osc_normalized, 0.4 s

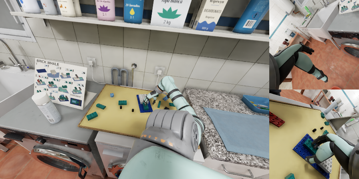R 143 -616 904, -5 -4 -100, 86 51 -6, 42, tips 13 13 105, 20 70 106, 5 65 107. L 540 149 1094, 0 0 -100, -100 0 0, 81, tips 13 10 103, 18 -89 104, 3 -90 105. Base. Head -66 36. Camera 68 -80 1431, 28 -74 -61, -91 -41 7

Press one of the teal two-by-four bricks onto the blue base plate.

[0.003, -0.007, 0.039, 0.004, 0.000, 0.000, -0.07, 0.000, 0.000, 0.000, -0.001, -0.023, 0.000, -0.003, -0.021, -0.009, 0.001, -0.005, 0.001, 0.004, 0.000, 0.000, -1.00, 0.000, 0.000, 0.000, 0.000, 0.000, 0.000, 0.000, 0.000, 0.000, 0.000, 0.000, 0.000, 0.000, 0.000]
